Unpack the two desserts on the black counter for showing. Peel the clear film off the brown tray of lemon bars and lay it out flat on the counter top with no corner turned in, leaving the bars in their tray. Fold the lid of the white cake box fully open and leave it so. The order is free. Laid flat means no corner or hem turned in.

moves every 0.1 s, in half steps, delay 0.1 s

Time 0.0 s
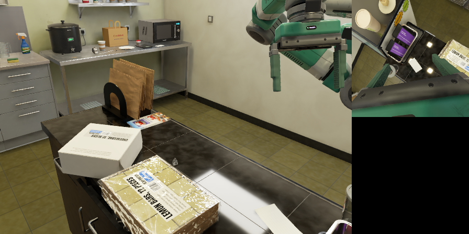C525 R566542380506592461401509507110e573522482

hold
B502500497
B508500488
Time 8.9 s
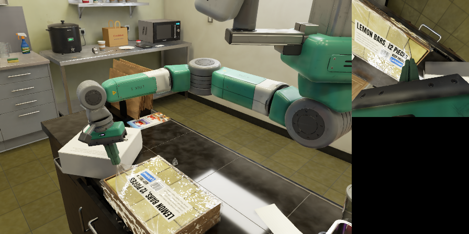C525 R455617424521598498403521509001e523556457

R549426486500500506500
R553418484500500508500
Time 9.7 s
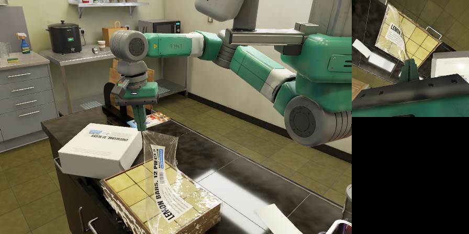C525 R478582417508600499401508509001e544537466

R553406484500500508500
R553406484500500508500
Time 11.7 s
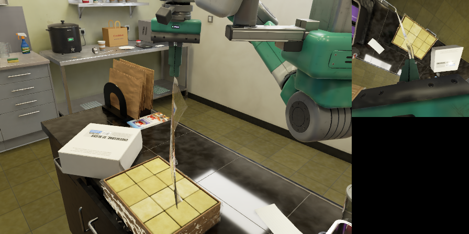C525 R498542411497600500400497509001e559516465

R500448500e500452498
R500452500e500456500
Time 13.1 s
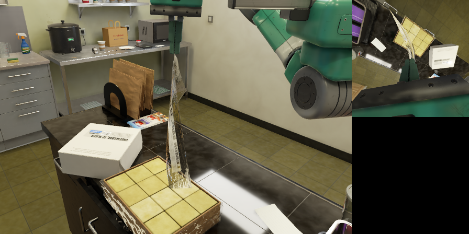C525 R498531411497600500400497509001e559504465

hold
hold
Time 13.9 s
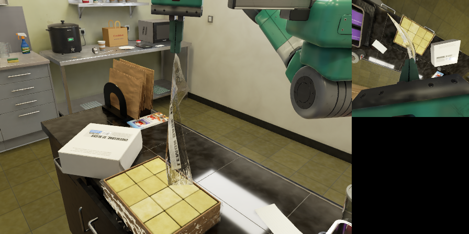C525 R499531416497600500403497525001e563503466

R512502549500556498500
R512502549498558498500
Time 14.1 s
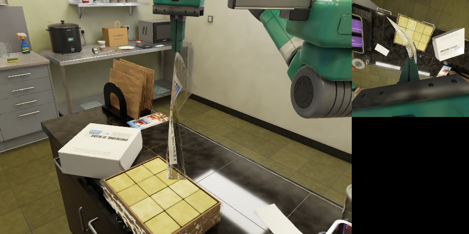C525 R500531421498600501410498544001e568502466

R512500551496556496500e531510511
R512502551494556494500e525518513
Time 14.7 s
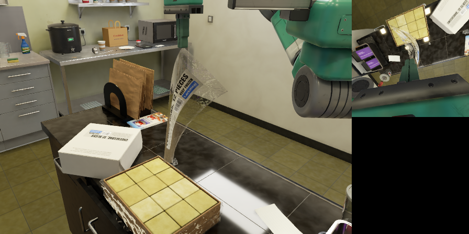C525 R504532437503600491453509588001e579504468

R510502548484554493500
R510502550484554495500
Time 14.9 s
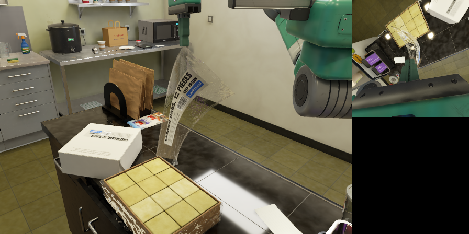C525 R505532442503599484471516594001e582504469

R512502549484554499500
R512502547482554501500
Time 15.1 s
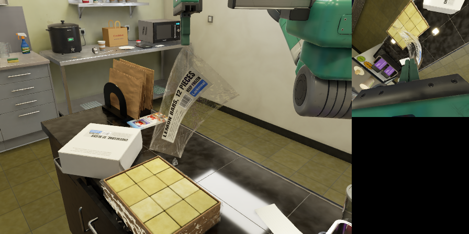C525 R506532447500598478490522597001e586505469

R512502547480552501500
R510502550480554503500
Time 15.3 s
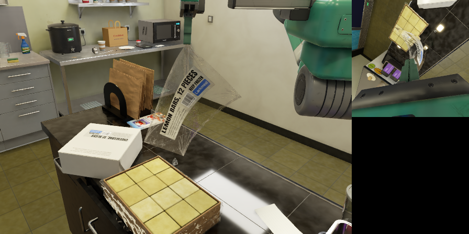C525 R507533452495596471508529595001e591507470

R510502548480554503500
R510500548480554505500
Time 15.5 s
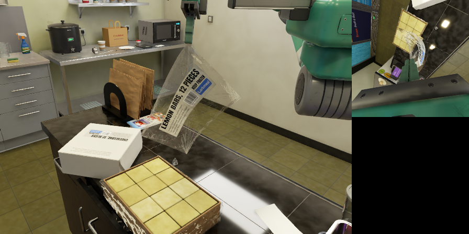C525 R508533457488593466526536589001e596509470

R510500548482554507500e556510491
R512502549484554511500e561508487
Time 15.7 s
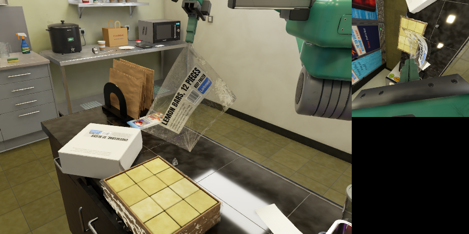C525 R509533462479591463542542580001e602510469

R510502550487554513500e560520491
R510502550487554513500e556540499
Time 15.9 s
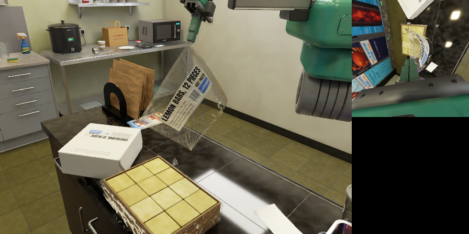C525 R511533467468587464555548568001e608511468

R512502549489554513500e556538495
R512502549489554513500
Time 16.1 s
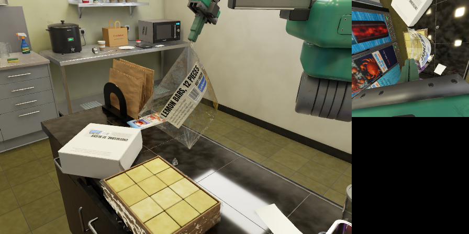C525 R512533472457584467564554554001e614516468

R510502550491556512500
R510502552492558510500
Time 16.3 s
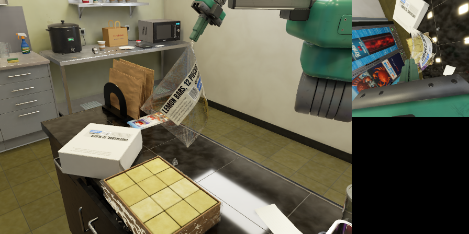C525 R513533478448581474571559538001e620517465

R512500549496556510500
R510502552498556510500
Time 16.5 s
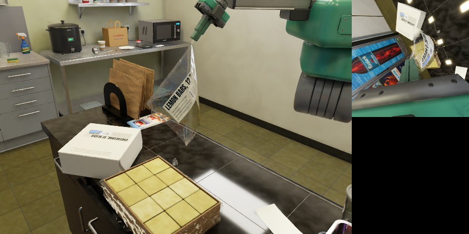C525 R514533483440579484576562522001e625516462

R504510552498556510500
R494522552498554508500e523488479
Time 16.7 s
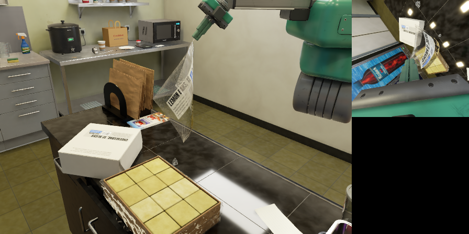C525 R515534488436576496576564506001e629514459

R472546547500544506500e498506504
R448568540500528504500
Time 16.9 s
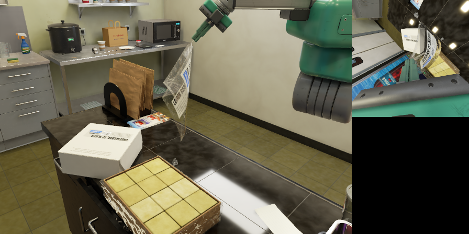C525 R513538493434575506575566493001e630514458

R431580529500514504500
R433582519
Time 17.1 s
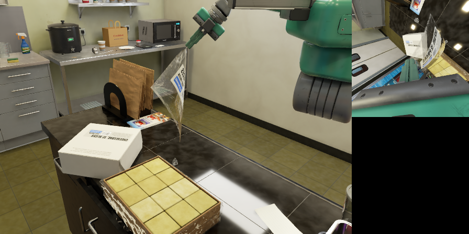C525 R506547497434574510573567489001e625516462

R452588510500500496500
R482590503500500492500
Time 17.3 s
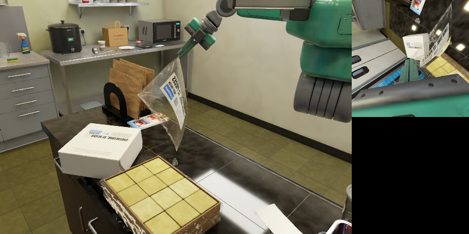C525 R500555498434574510574567488001e621518465

R530584491499500488500
R569574483499500486500
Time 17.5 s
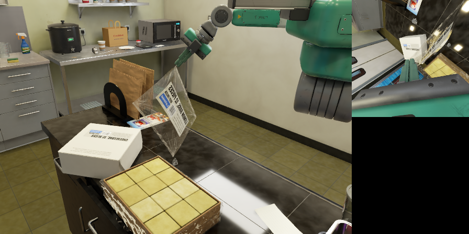C525 R502564498437577510576564488001e622519465

R589570480497500484500
R589572480497500484500
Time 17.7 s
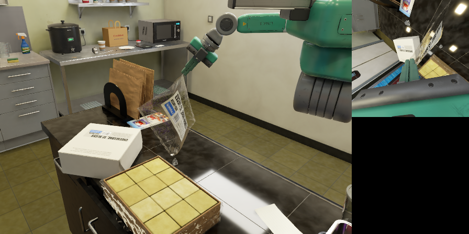C525 R511571496441580510579560488001e628520462

R585576480497500484500
R581576480497500486500
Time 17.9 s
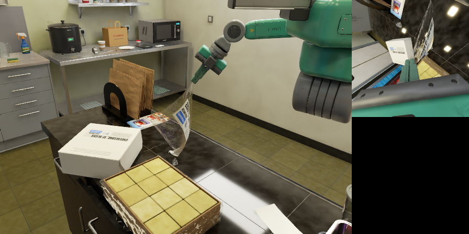C525 R520579494445583509582555487001e633522459

R577576480498500490500
R579578482498500492500
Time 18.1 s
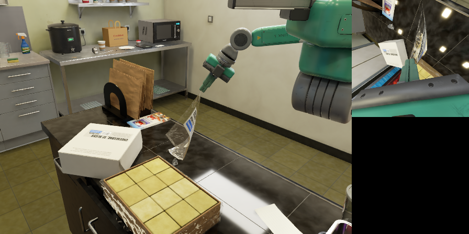C525 R528587491448585508584552487001e638524456

R577578482
R577580482e546526460
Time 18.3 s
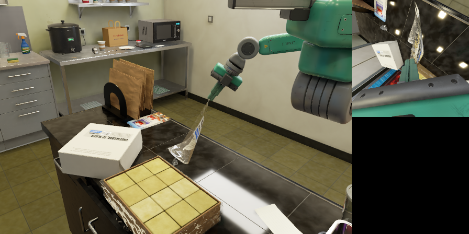C525 R536596490450586508585551486001e644527452

R575578482500500500500
R573576483502500502500
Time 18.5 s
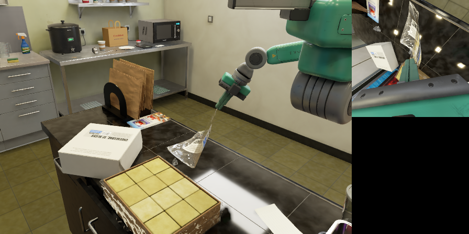C525 R544604488450586508585551487001e649530447

R573578483502500506500
R573578483500500510500
